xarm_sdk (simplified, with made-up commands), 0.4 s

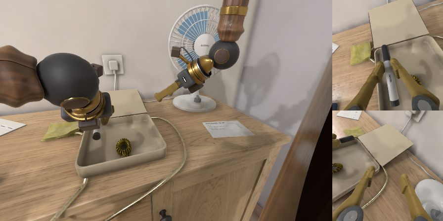R 440 -433 917, 78 14 -62, 17 -99 0, 62. L 503 -219 880, 64 -38 -67, -51 -86 0, 15. Camera 147 -72 1067, 57 -71 -42, -77 -63 1
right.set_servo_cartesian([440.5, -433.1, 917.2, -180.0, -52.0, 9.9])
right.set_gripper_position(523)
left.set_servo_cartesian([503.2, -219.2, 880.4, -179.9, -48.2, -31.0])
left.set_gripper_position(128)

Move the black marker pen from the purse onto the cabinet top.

right.set_servo_cartesian([440.4, -433.0, 917.3, -180.0, -52.0, 9.9])
left.set_servo_cartesian([521.8, -133.8, 864.6, -179.8, -48.1, -31.1])
left.set_gripper_position(73)
